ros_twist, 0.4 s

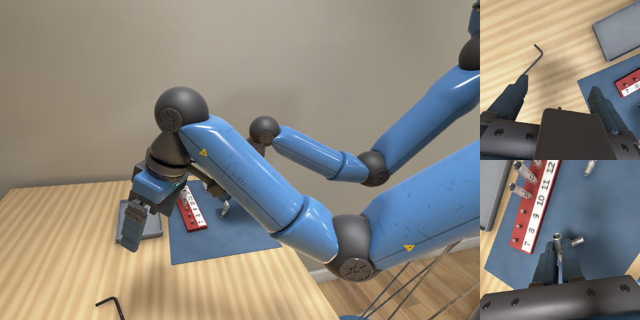R 615 36 66, 39 6 -92, -22 -96 -16, 12. L 637 314 154, 29 5 -96, 9 -100 -3, 94. Camera 363 607 470, 32 -85 -42, -92 -39 8

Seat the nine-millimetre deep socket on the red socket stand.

right_twist: {linear: {x: 0.055, y: 0.040, z: 0.011}, angular: {x: -0.06, y: -0.64, z: 0.31}}
right_gripper: {position: 0.000}
left_twist: {linear: {x: 0.000, y: 0.000, z: 0.000}, angular: {x: 0.00, y: 0.00, z: 0.00}}
left_gripper: {position: 0.094}
